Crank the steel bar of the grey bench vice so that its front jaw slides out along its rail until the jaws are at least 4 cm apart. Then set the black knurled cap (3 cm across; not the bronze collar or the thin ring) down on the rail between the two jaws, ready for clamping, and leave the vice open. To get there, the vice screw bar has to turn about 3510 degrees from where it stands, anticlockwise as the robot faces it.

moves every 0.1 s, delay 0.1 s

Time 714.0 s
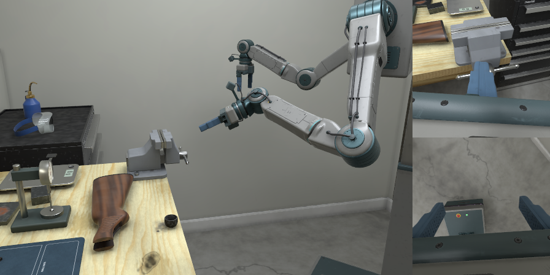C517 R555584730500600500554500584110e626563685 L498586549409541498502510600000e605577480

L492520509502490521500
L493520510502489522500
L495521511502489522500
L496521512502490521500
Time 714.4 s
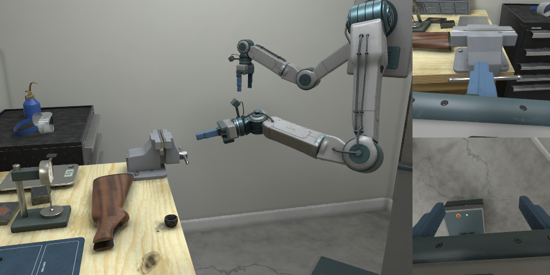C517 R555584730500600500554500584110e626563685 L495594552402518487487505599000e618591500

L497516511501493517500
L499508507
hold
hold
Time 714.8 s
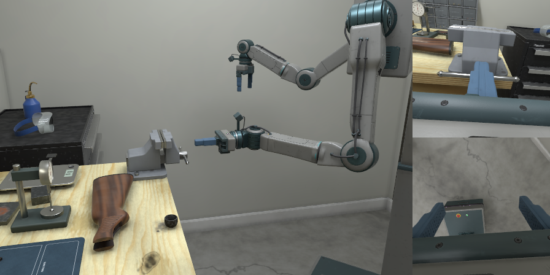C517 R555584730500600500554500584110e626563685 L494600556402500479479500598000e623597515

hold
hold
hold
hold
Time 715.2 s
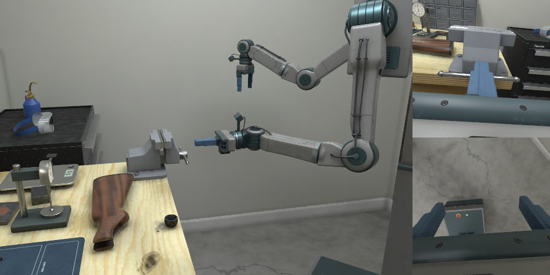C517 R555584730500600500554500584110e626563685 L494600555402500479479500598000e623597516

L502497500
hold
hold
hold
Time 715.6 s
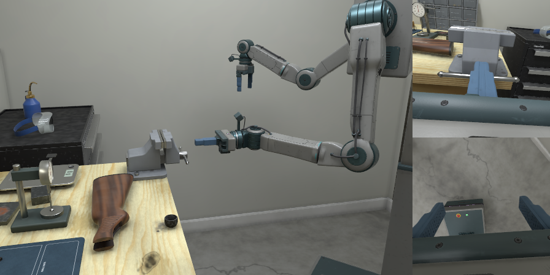C517 R555584730500600500554500584110e626563685 L494599555402500479479500598000e623597516

hold
L483495495
L467491488
L465492477
L478500468
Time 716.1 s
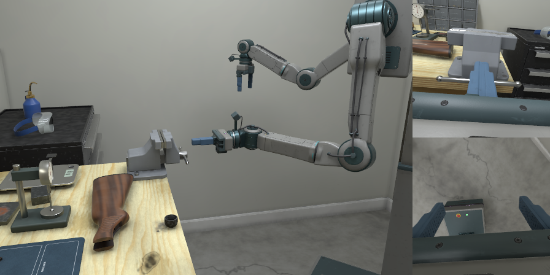C517 R555584730500600500554500584110e626563685 L489598554402500479479500598000e618596514

L494518462
L505536463
L506552479
L503559501
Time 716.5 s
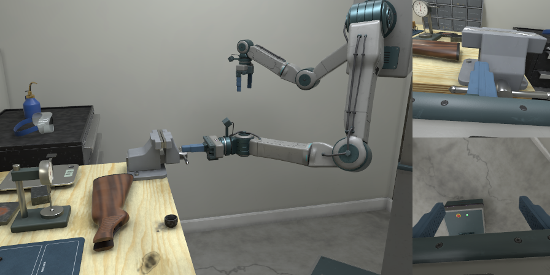C517 R555584730500600500554500584110e626563685 L484603542402500479479500598000e613593504

L496556527
L492546547
L489522558
R498499499 L487492560
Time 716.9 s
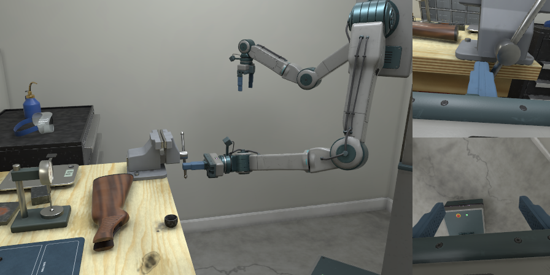C517 R556584730500600500554500584110e626562685 L483620547402499479479500598000e613596517

L490463550
R502499502 L494443533
R503500503 L501434508
L507435484
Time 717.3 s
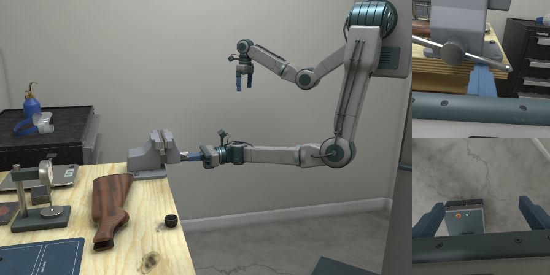C517 R554584730500600500554500584110e626562685 L480614563402501478478500598000e611598530

R504498501 L512449461
R504497499 L516469445
L518503441
R502497497 L516527447
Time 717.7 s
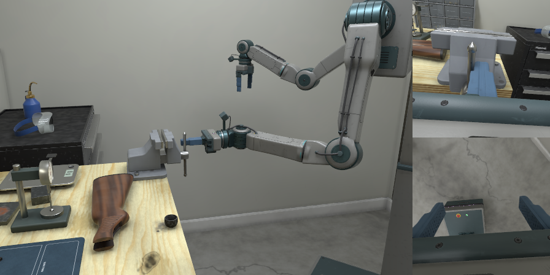C517 R555584731500600500554500584110e626563685 L482599554402502480480500598000e612596514

R502496496 L511549465
R501498497 L505561488
L498559518
R498501501 L492549542
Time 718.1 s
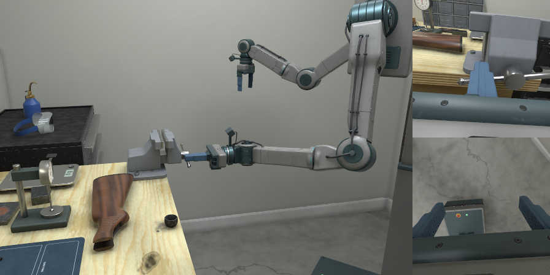C517 R556583730500600500554500584110e626563685 L486611541402499480480499598000e615593506

L488523559
L487496563
R501499501 L490467553
R502499502 L493448540
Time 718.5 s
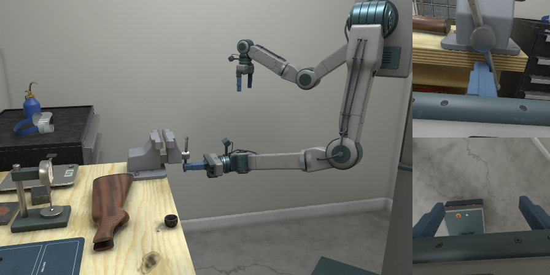C517 R555584729500600500554500584110e626562685 L483621556402499478478500598000e613598525

L499436513
R503499502 L506435487
L512447462
R504497498 L516467444
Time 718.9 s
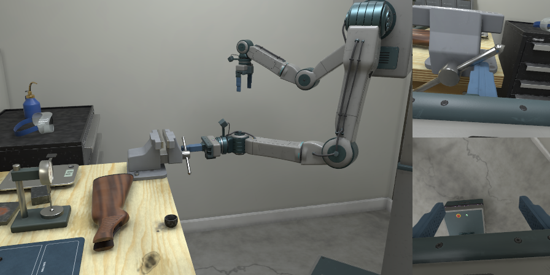C517 R554584730500600500554500584110e626563685 L482606563402502478478500598000e613598526

L518501439
R502497497 L516526445
R502497496 L512548463499499501500
R501498497 L506561486
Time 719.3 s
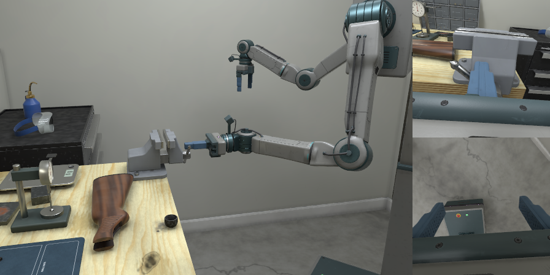C517 R555584731500600500554500584110e626563685 L486602546402500480480500598000e615593506

L498560516
L493551540
L488527558
L487500563
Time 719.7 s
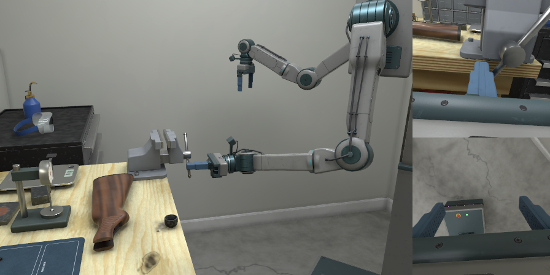C517 R556583730500600500554500584110e626562684 L486619546402498479479500598000e616596515

R500499501 L489471554
R501499502 L492451542
L499437516
R503499502 L505435491
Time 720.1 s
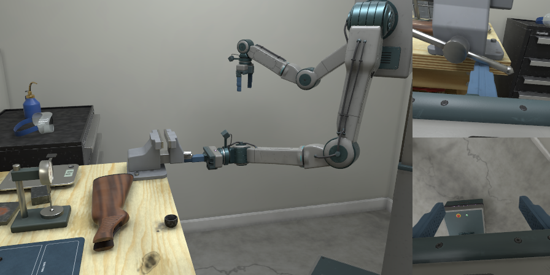C517 R555584729500600500554500584110e626562685 L483615563403500478478500597000e614599530

L512446464
L517465446
L519498440
R502497497 L516524445
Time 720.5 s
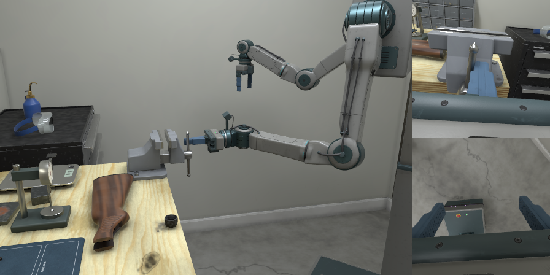C517 R555584731500600500554500584110e626563685 L485599556402501479479500598000e615596516

R501497497 L512547461
L507561482
L499561511
R499500500 L493554536
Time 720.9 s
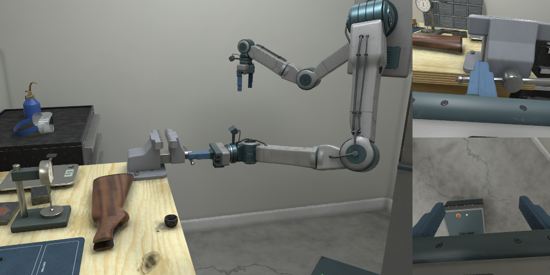C517 R556583730500600500554500584110e626562685 L489610542402498480480500598000e618593506

R499500501 L489532555
L487505563
R500500501 L489474556
R501500502 L492454545
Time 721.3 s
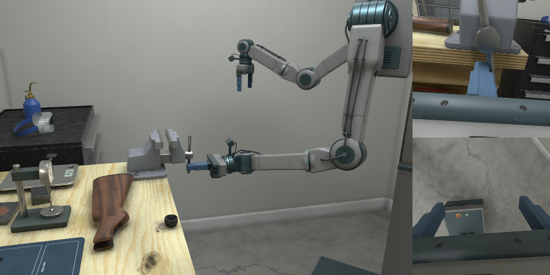C517 R555583729500600500554500584110e626562685 L486621555403499478478500597000e616598524

L498439520
R503499503 L505435495
L511445468
R504497498 L515460451
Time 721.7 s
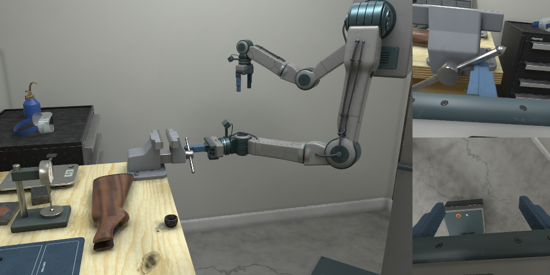C517 R554584731501600500554500584110e626562685 L484606564402501478478500598000e616599527

L514480457
R502497497
R501498497 L505497489
L501500498
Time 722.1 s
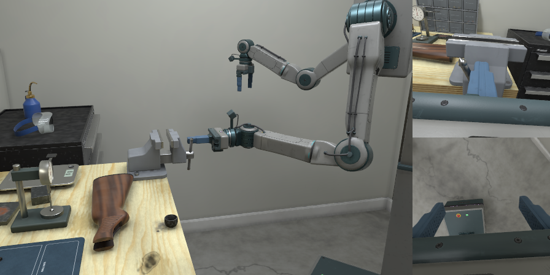C517 R555583730500600500554500584110e626563685 L488596551402500479479500598000e616595510

R500501503 L500500502
hold
R502498500 L501499501
L505507490
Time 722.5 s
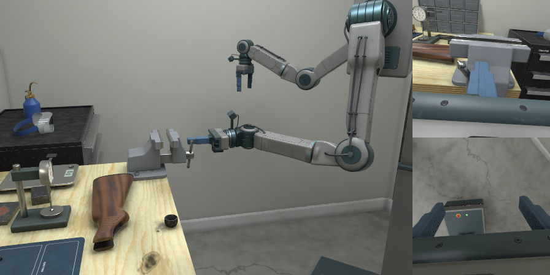C517 R555584730500600500554500584110e626562685 L488597550402500479479500598000e616595510

R502498499 L509521473
L510540467
L508558474
L503563496
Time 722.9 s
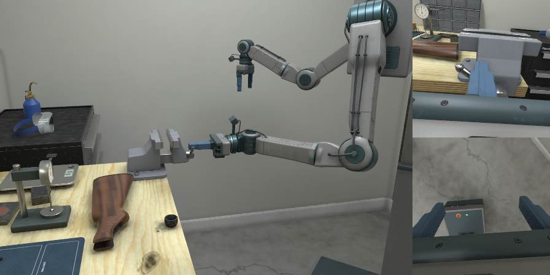C517 R555584731500600500554500584110e626562685 L489602545402499479479500598000e618593505

L497560521
R499499499 L492545542
L488522558
L488491560
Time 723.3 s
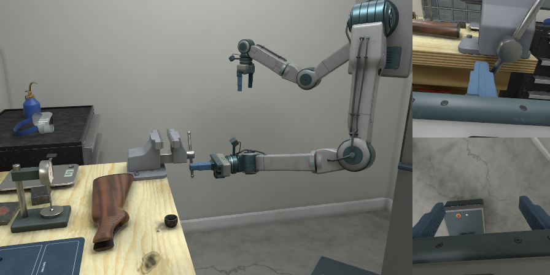C517 R555583730500600500554500584110e626562685 L489621548402499479479500598000e618597516

R501500501 L490465553
R501501503 L494446535
R502500503 L500434510
L507438483
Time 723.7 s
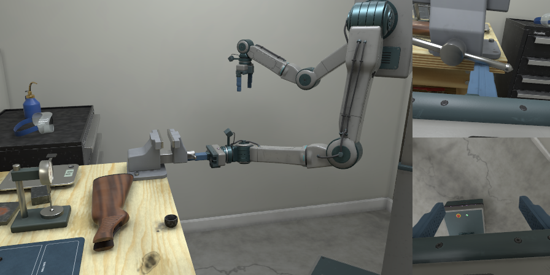C517 R555584730500600500554500584110e626562685 L486614564402501478478500598000e616599530

R504497498 L513448458
L517473443
R503497497 L518503439
R502497498 L515530449
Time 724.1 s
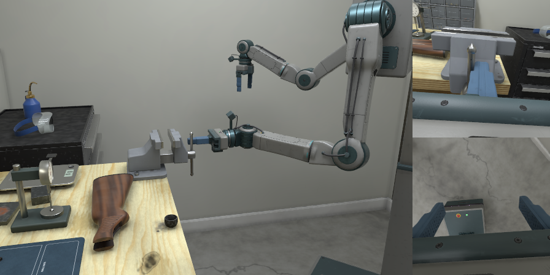C517 R555584731500600500554500584110e626563685 L488599555402501480480500598000e618596515

R501497497 L511551464
L504561489
L498561517
L492548540
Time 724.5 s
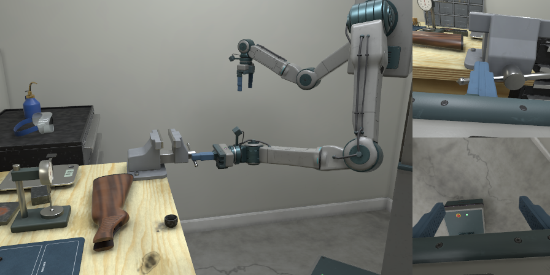C517 R556583730500600500554500584110e626562685 L492611543402498480480500598000e620594506

L488527558
R499500501 L487496562
L489469555
L493449539
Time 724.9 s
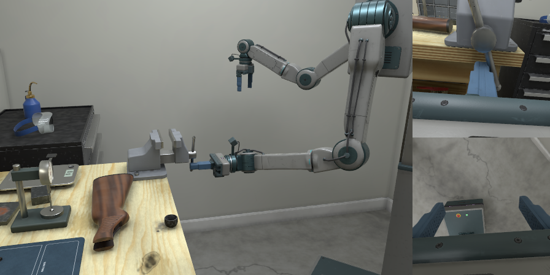C517 R555583729500600500554500584110e626562685 L489621557402499478478500598000e618599525

L499435514
L507437486
L512446461
L517471444
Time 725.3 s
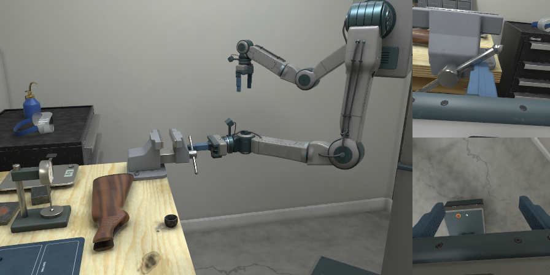C517 R554584731500600500554500584110e626563685 L487605564402501478478500598000e618599527

L518502438
R502497498 L516529447
R502497497 L512549461
L506561486
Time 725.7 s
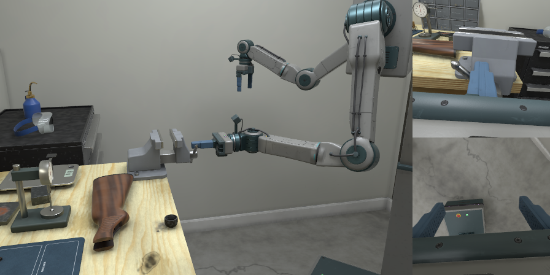C517 R555584731500600500554500584110e626563685 L492601547402500480480500598000e620594506

L499562514
R498501500 L493550539
R498501501 L488531557
L487501562
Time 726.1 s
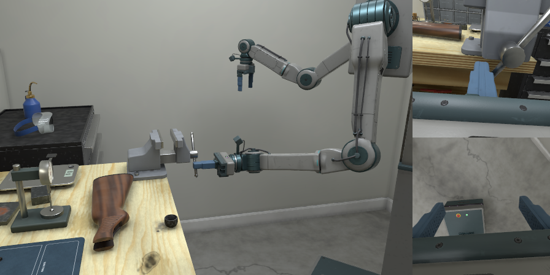C517 R556583730500600500554500584110e626562685 L492619547402498479479500598000e621597514

L489473557
L492452542
L498437518
L506437490
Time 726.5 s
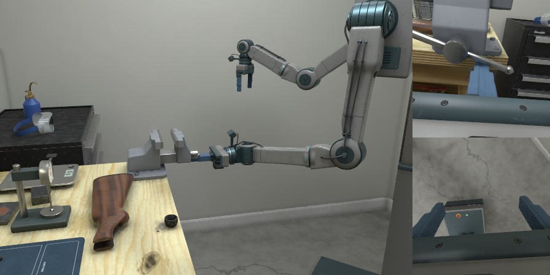C517 R555584730500600500554500584110e626562685 L489615564402500478478500598000e619599530

L512445465
L517468446
L518498438
R502497497 L516526445
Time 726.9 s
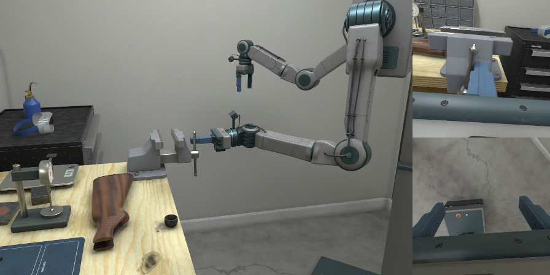C517 R555584731500600500554500584110e626563685 L491598557402501479479500598000e620597517

R501497497 L513547458
L506560483
L499563511
R499500500 L493553536
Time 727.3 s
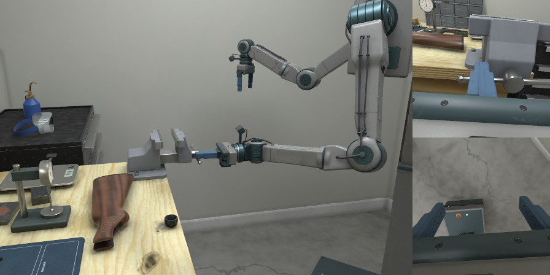C517 R556583730500600500554500584110e626563685 L495609543402499480480500598000e623594505

R499500501 L489535556
L487506562
R500499501 L489477558
R501500502 L492455544
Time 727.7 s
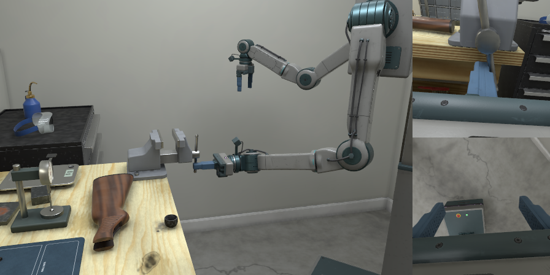C517 R555583729500600500554500584110e626562685 L492621556403498478478500597000e621599524

L498439522
R503499503 L505437495
L511444469
R504497498 L516465448
